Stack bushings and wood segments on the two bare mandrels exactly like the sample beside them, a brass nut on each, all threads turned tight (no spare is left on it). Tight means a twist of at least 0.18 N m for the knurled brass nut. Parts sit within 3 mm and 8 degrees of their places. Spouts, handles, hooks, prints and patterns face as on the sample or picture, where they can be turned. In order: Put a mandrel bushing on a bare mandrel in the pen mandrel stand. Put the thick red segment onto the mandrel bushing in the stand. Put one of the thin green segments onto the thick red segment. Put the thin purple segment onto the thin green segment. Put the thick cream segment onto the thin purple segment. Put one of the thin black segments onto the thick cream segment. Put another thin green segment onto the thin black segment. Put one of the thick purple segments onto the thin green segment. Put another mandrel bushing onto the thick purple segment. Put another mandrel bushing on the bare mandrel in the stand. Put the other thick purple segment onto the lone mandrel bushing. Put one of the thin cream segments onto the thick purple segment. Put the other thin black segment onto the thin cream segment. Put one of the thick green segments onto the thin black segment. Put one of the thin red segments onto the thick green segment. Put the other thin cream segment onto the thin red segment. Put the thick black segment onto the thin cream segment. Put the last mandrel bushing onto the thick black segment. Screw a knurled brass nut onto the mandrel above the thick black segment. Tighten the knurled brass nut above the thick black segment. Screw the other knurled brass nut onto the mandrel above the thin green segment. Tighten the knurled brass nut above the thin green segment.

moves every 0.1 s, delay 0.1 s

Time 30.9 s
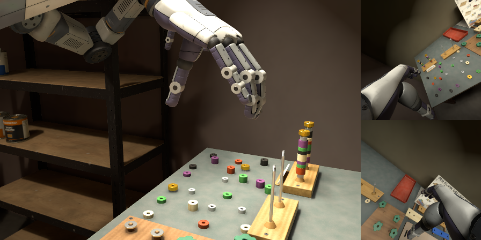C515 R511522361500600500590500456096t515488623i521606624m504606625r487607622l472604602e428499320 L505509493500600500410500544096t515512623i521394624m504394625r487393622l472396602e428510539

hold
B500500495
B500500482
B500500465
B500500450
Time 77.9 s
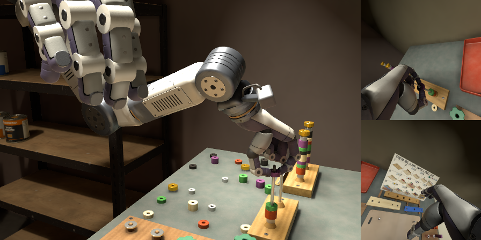C515 R483507313500600500569500428096t515488623i521606624m504606625r487607622l472604602e390484304 L544566396502600494408500461008t518469606i518437608m507455563r490457556l478458551e459543441

L500525501482500492500
L500524501483500493500t500498499i501506496
L500521501489500495500
L500518500494499497500
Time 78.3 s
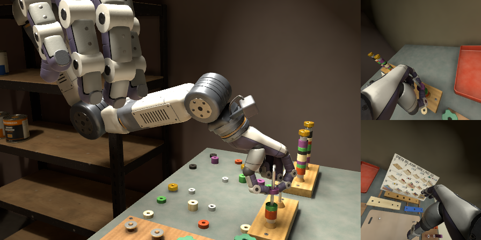C515 R483507314500600500569500428096t515488623i521606624m504606625r487607622l472604602e390484304 L544575396511595472408500462008t518470606i518437608m507455563r490457556l478458551e449548448

L500512500
hold
hold
hold
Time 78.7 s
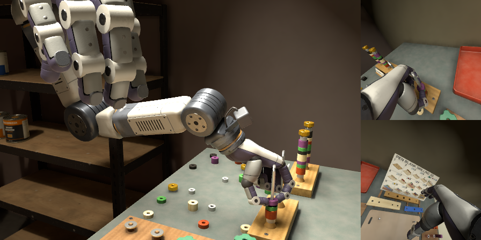C515 R483507313500600500569500428096t515488623i521606624m504606625r487607622l472604602e390484304 L544580396514593467408500461008t518470607i518438607m507455563r490457556l478458551e446549449

Lt499499500i500503499
Lt499500500i500501500
Lt500502500i500498500
Lt500504500i500496500
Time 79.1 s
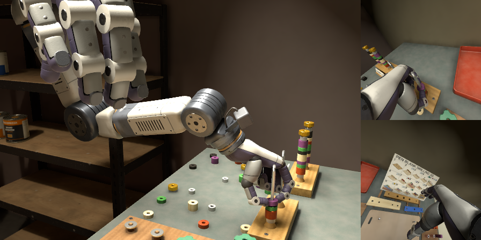C515 R483507313500600500569500428096t515488623i521606624m504606625r487607622l472604602e390484304 L544580396514593467408500461009t518470607i518437607m507455563r490457556l478458551e446549449

Lt500507501i500494500m500501503r500501502l500501501
Lt499505500i499494500m500500506r500504504l501503503
Lt499502499i499497500m500500506r500501505l500501504
Lm500500506r500501503l500501503
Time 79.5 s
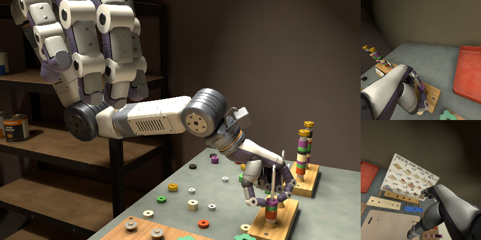C515 R483507313500600500569500428096t515488623i521606624m504606625r487607622l472604602e390484304 L544580396514593467408500461018t518476607i518431608m507456566r490458557l478459552e446549449

Lm500501505r500499505l501500506
Lm500501504
L498500504501501501500m500500503
L494499509503500501500r500500502
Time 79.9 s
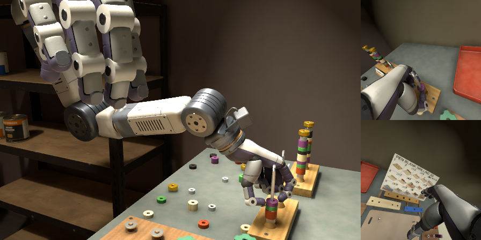C515 R483507313500600500569500428096t515488623i521606624m504606625r487607622l472604602e390484304 L544580396514593467408500461018t517476606i517431607m507457573r490459563l479461558e446549449

L488499515507500503500
L481500519511500505500r500501501
L473502523515500507500r500501501
L465505526517499507500e490502516
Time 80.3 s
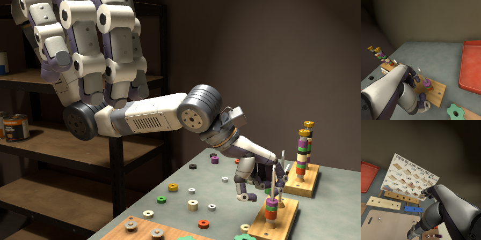C515 R483507313500600500569500428096t515488623i521606624m504606625r487607622l472604602e390484304 L540580401511596475408500461018t517476606i517431607m507456574r490459565l479460559e445549452

L459507527516499507500
L454509528513499506500
L453511527509499504500
L454513525505499502500
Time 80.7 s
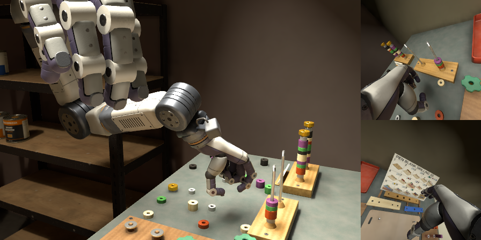C515 R483507313500600500569500428096t515488623i521606624m504606625r487607622l472604602e390484304 L524582412502600495408500460018t517476606i517431607m507456574r490460566l479460559e438550459

L461514521
L473514515501499501500e476499518
L485511508
L494507503500500501500
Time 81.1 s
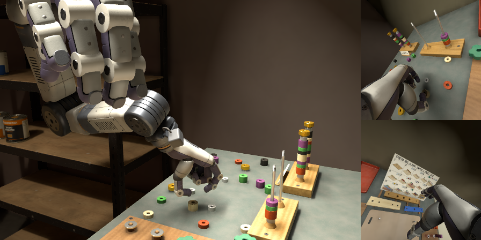C515 R483507314500600500569500428096t515488623i521606624m504606625r487607622l472604602e391484304 L509587421501600500409501459018t517476606i517431607m507456574r490460566l479460559e425551467

hold
hold
hold
L500505500
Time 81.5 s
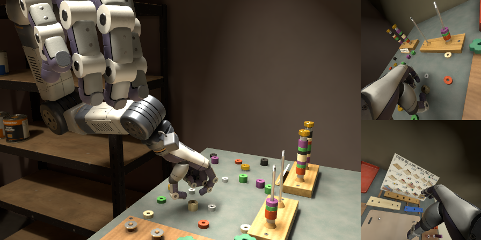C515 R483507313500600500569500428096t515488623i521606624m504606625r487607622l472604602e390484304 L507589422500600500409500459018t517476606i517431607m507456574r490460566l479460559e424551469

L501511500
L500515500
L500513500
L500511500
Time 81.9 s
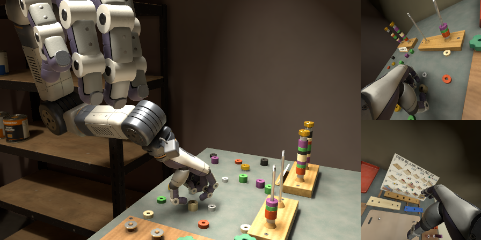C515 R483507313500600500569500428096t515488623i521606624m504606625r487607622l472604602e390484304 L507593422500600500409500459018t517476606i517431607m507456574r490460566l479460559e423551468

L500507500
L500504500
hold
hold
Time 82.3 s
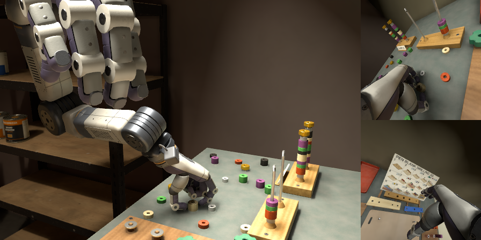C515 R483507313500600500569500428096t515488623i521606624m504606625r487607622l472604602e390484304 L507596422500600500409500459018t517476606i517431607m507456574r490460566l479460559e422551468

Lt501495500i501505500
hold
hold
Lt500498500i500505500
Li500505500
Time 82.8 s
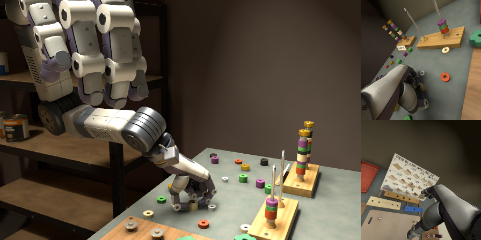C515 R483507313500600500569500428096t515488623i521606624m504606625r487607622l472604602e390484304 L507596422500600500409500459011t518472606i518435607m507456574r490460566l479460559e422551468

Lt500498500
Lt500500499i500501499
Lt500497498i500502498m500500497r500500498l500500498
Lt500496498i501503498r500500497
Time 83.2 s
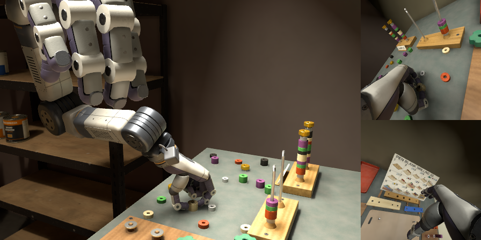C515 R483507313500600500569500428096t515488623i521606624m504606625r487607622l472604602e390484304 L507596422500600500409500459010t517472607i518438608m507456574r490460566l479460559e422551468

Lm500500497l501500497
Lt500496499i501506498m500500497r500500497
Lm500500497r500500497l501500498
Lm500500497l500500498
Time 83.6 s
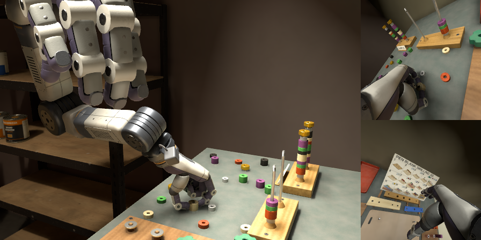C515 R483507313500600500569500428096t515488623i521606624m504606625r487607622l472604602e390484304 L507596422500600500409500459008t518470606i518437608m507456571r490460563l479460556e422551468

Lm500500497r500500497l500500498
L500498500
L501494500i501507497m500500497r500499497l500499498
L504486498
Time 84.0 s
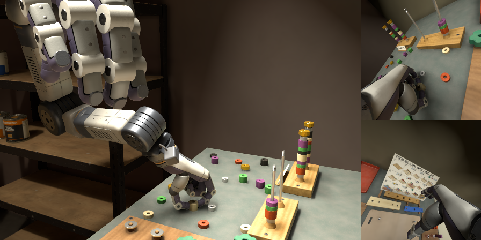C515 R483507313500600500569500428096t515488623i521606624m504606625r487607622l472604602e390484304 L507596422500600500409500459008t518470606i518437608m507456567r490460560l479460554e422551468

L509475494m500500497r500499498l500499498
L516465489
L523457483e533499483
L530455479m500499499r499499499l500499499
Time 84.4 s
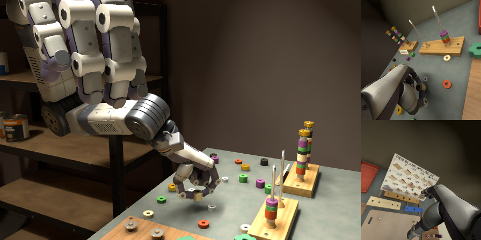C515 R483507314500600500569500428096t515488623i521606624m504606625r487607622l472604602e390484304 L510587420500600500409500459008t518470606i518437608m507456564r490459557l479459552e427551466

L535455476
L537459474
L539462472500501500500r500498499
L541466471500502500500
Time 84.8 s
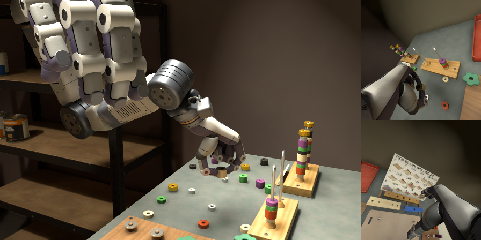C515 R483507314500600500569500428096t515488623i521606624m504606625r487607622l472604602e390484304 L523570411500600500409500459008t518470606i518437608m507455563r490458556l478458551e443549455

L542470470
L538478474
L530487480500501499500
L519495487e515490490
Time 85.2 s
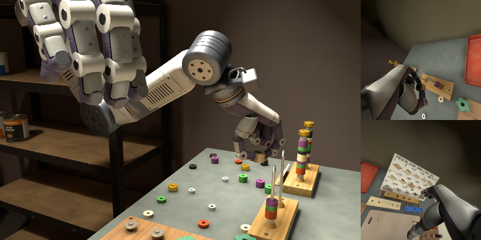C515 R483507313500600500569500428096t515488623i521606624m504606625r487607622l472604602e390484304 L539558400499600500408499460008t518470606i518437608m507455563r490457556l478458551e459543441

hold
hold
hold
hold
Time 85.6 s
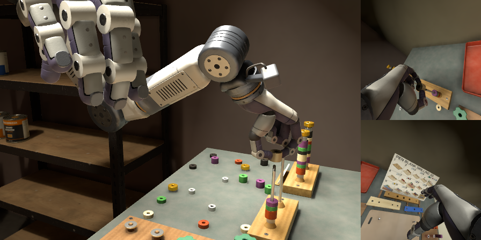C515 R483507314500600500569500428096t515488623i521606624m504606625r487607622l472604602e390484304 L544557396500600500408500461008t518470606i518437608m507455563r490457556l478458551e463540438

L500503499
L500505499
L500506500
L500505500
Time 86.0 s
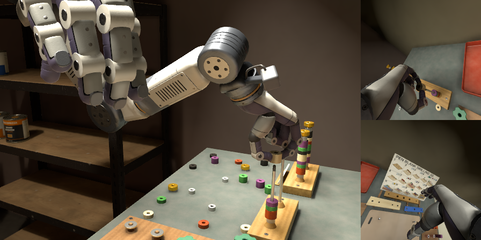C515 R483507313500600500569500428096t515488623i521606624m504606625r487607622l472604602e390484304 L544557396500600500408500461008t518470606i518437608m507455563r490457556l478458551e463540439

L500505500
L499505500
L499507500
L500510500
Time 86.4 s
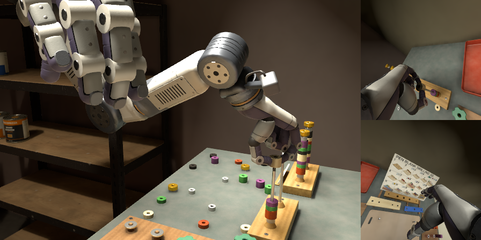C515 R483507313500600500569500428096t515488623i521606624m504606625r487607622l472604602e390484304 L544559396500600500408500461008t518470606i518437608m507455563r490457556l478458551e462541439

L500513500498500499500
L500517500495500498500
L500521501490500496500
L500524501487500495500
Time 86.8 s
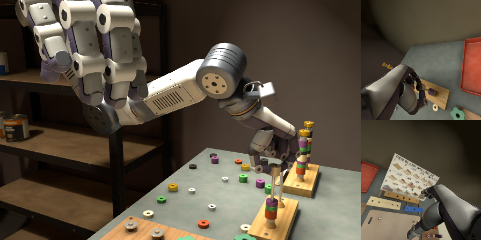C515 R483507313500600500569500428096t515488623i521606624m504606625r487607622l472604602e390484304 L544564396501600497408500461008t518470606i518437608m507455563r490457556l478458551e460542440

L499524501485500494500
L499522501486500494500
L500517500489500495500
L500512500492500496500
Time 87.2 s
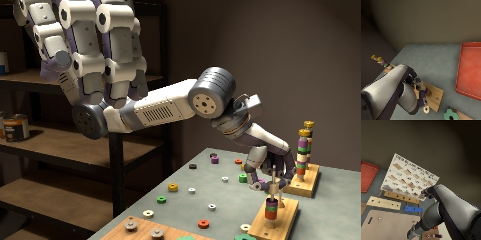C515 R483507314500600500569500428096t515488623i521606624m504606625r487607622l472604602e390484304 L544573396508597479408500461008t518470606i518437608m507455563r490457556l478458551e452547445

L500507500
hold
hold
L500500500
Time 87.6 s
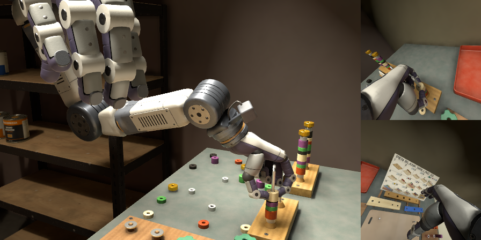C515 R483507313500600500569500428096t515488623i521606624m504606625r487607622l472604602e390484304 L544577396512595472408500461008t518470606i518437608m507455563r490457556l478458551e448548447

hold
Lt500498499i501504498
L500501500t500500499i500501500
Lt500502500i500498500
Lt500505501i500496500
Lt499507501i499493500m500501503r500501502l500501501
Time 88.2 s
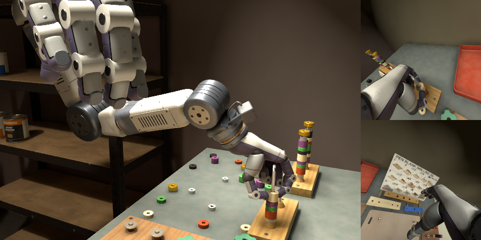C515 R483507313500600500569500428096t515488623i521606624m504606625r487607622l472604602e390484304 L544577396512595472408500461010t518471606i518436608m507455563r490457556l478458551e448548447

Lt499505500i499494499m500501507r500502505l500500503
Lt499502499m500502507r500501504l500501503
Li500499499m500501507r500502506l501502506
Lm500500505r500501505
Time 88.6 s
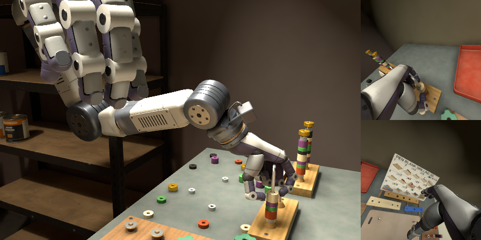C515 R483507313500600500569500428096t515488623i521606624m504606625r487607622l472604602e390484304 L544577396512595472408500461018t517477606i517430607m507457569r490458560l478459554e448548447

L500499500i500501500l500500503
L498499505r500500502l500500502
L494499511501500500500r500500502
L488500522503500501500m500500501
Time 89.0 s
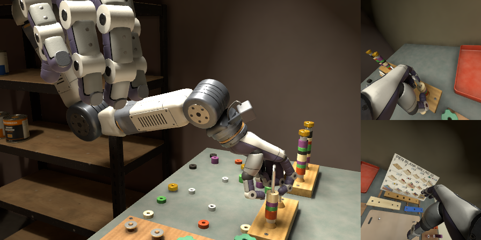C515 R483507313500600500569500428096t515488623i521606624m504606625r487607622l472604602e390484304 L543577397512595472408500461018t517476606i517430607m507456573r490459565l478460558e448548447

L482500533506500503500l501500501e490502526
L478502542508500504500e488501532
L476503546510500504500e485500533
L475505547510499504500e482499533
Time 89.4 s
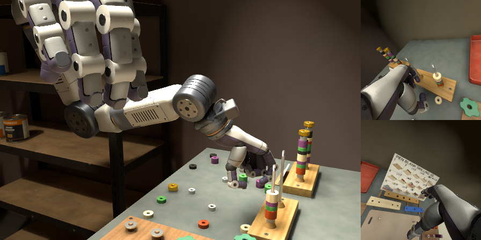C515 R483507313500600500569500428096t515488623i521606624m504606625r487607622l472604602e390484304 L536577410508598480408500461018t517476606i517431607m507457574r490459566l479461559e444549456

L476505548509499504500
L476506548508500504500
L477506549507500504500
L477507550506500503500
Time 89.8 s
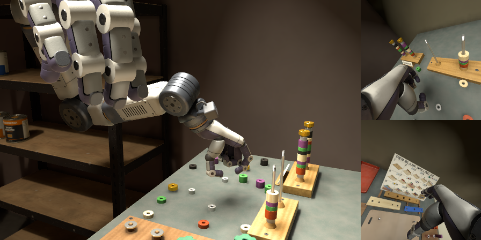C515 R483507313500600500569500428096t515488623i521606624m504606625r487607622l472604602e390484304 L526579430504600492408500461018t517476606i517431607m507457574r490459566l479461559e436548470

L478507550504499502500
L479508551504499502500e471488534
L480508551e471485534
L482509551502500501500
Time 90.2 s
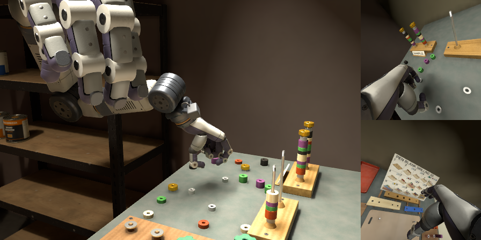C515 R483507313500600500569500428096t515488623i521606624m504606625r487607622l472604602e390484304 L518582450501600498408500460018t517476606i517431607m507457574r490459566l479461559e425545483

L483510552
L485511552501500500500
L487512550
L490512542
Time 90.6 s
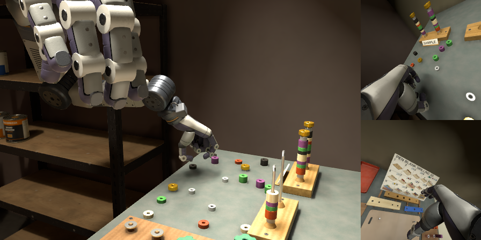C515 R483507314500600500569500428096t515488623i521606624m504606625r487607622l472604602e390484304 L511586470500600500408500460018t517476606i517431607m507457574r490459566l479461559e414539494

L493512531
L497509517
hold
hold
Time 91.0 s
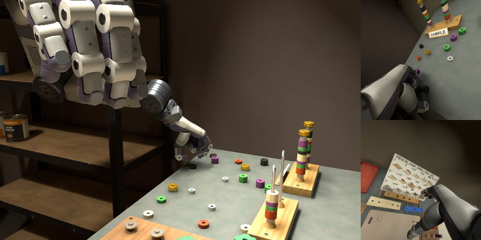C515 R483507314500600500569500428096t515488623i521606624m504606625r487607622l472604602e390484304 L509590481500600499408500460018t517476606i517431607m507457574r490459566l479461559e408535499

L500500500
hold
L500501500
L500506500
L500512499e501502499
L500514499e501502498
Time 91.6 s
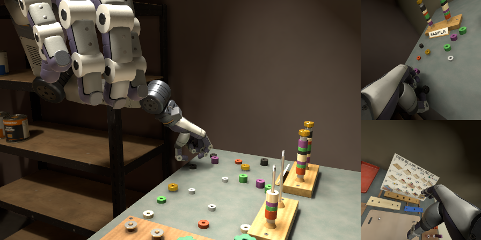C515 R483507313500600500569500428096t515488623i521606624m504606625r487607622l472604602e390484304 L509591481500600500408500460018t517476606i517431607m507457574r490459566l479461559e407535498

L500513499
L500511500
L500508500
hold
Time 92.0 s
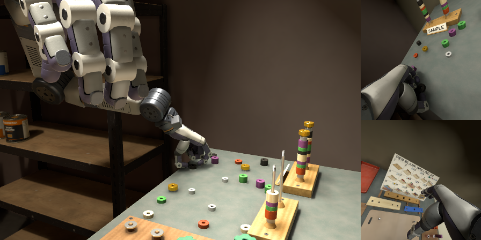C515 R483507313500600500569500428096t515488623i521606624m504606625r487607622l472604602e390484304 L509596481500600500408500460018t517476606i517431607m507457574r490459566l479461559e408536497

hold
Lt501495500i501504501
hold
hold
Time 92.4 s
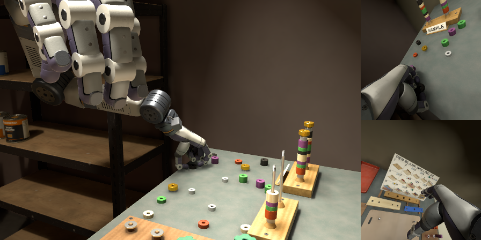C515 R483507313500600500569500428096t515488623i521606624m504606625r487607622l472604602e390484304 L509597481500600500408500460015t517474606i517432607m507457574r490459566l479461559e408536497

Li500505500
Lt500499500i500505500
Lt500498500i500505500
Lt500501500i500501500
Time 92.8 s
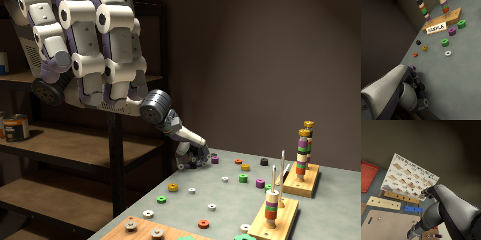C515 R483507313500600500569500428096t515488623i521606624m504606625r487607622l472604602e390484304 L509597481500600500408500460010t517471606i518437607m507457574r490459566l479461559e408536497

Lt500499499i500502499m500500498r500500499l500500499
Lt500497498i500503498m500500497r500500497l500500497
Lm500500497
Lt501496499i501504499m500500497r500500497
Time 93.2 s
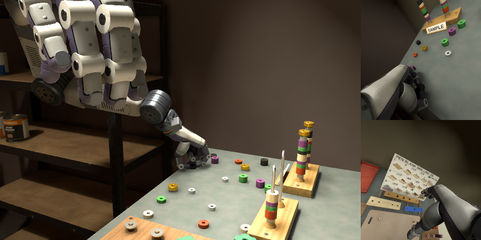C515 R483507313500600500569500428096t515488623i521606624m504606625r487607622l472604602e390484304 L509597481500600500408500460008t517470606i518437607m507456572r490459564l479460558e408536497

Li501505499m500500497r500500497l501499498
Lt500497499m500500497l501499498
Lm500500497r500500497l501499498
L500499499m500500497r500500497l500500498
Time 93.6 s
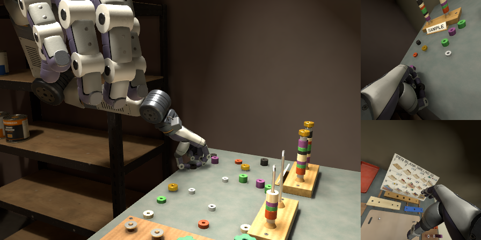C515 R483507313500600500569500428096t515488623i521606624m504606625r487607622l472604602e390484304 L509597481500600500408500460008t518470606i518437607m507456569r490459561l479460555e408536497

L501495498
L503489494m500500497r500499497l500500498
L506483487
L511477476
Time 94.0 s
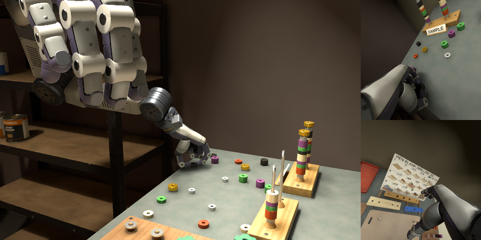C515 R483507314500600500569500428096t515488623i521606624m504606625r487607622l472604602e390484304 L510594479500600500408500460008t518470606i518437608m507456565r490459558l479460553e408536497

L515474465m500499498r499499498l500499499
L518473456e531511487
L519475453e535511483
L520476452
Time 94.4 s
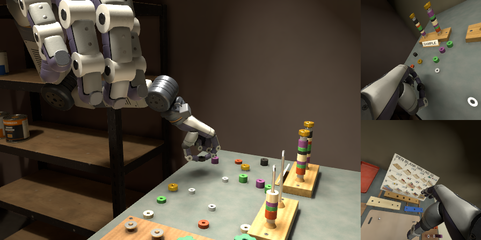C515 R483507313500600500569500428096t515488623i521606624m504606625r487607622l472604602e391484304 L515584465500600500408500460008t518470606i518437608m507455563r490458556l478459551e416539493

L520478452
L520479452
L520480451500501501500
L521480451e540504469
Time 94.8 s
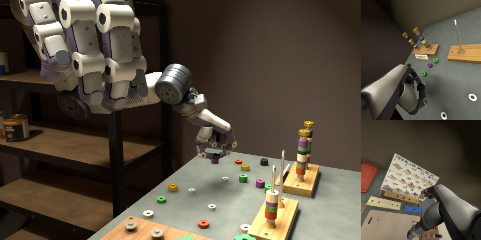C515 R483507314500600500569500428096t515488623i521606624m504606625r487607622l472604602e391484304 L523576446500600500408500460008t518470606i518437608m507455563r490458556l478458551e430544484

L521480451e539502467
L521481451e537500464
L520481451e535499462
L520481450
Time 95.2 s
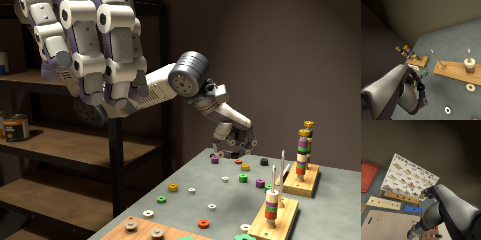C515 R483507314500600500569500428096t515488623i521606624m504606625r487607622l472604602e391484304 L531568427500600500408500461008t518470606i518437608m507455563r490458556l478458551e446545470

L520482449
L520483451
L520484452
L517487459499501499500
